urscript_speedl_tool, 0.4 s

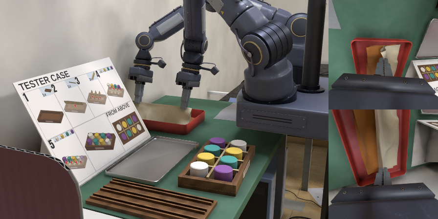R -107 398 1471, -13 95 -27, -42 -30 -85, 2. L 64 398 1386, -19 97 -15, -43 -22 -88, 2. Base. Camera 472, -1 28 96, 100 2 0

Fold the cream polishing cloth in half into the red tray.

speedl(in_tool([0.001, -0.072, 0.034, 0.00, 0.00, 0.00]), a=5) # right
rq_move(244) # right
speedl(in_tool([0.005, -0.070, 0.039, 0.00, 0.00, 0.00]), a=5) # left
rq_move(243) # left
set_base([0.000, 0.000, 0.000])
